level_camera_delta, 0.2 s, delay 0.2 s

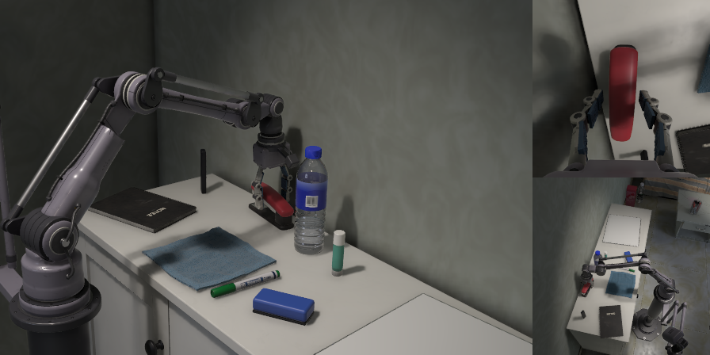R 32 716 1682, 4 100 5, -85 6 -53, 61. Camera 766, 1 37 93, 100 -2 0

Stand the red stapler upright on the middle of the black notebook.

R500500500500500500467
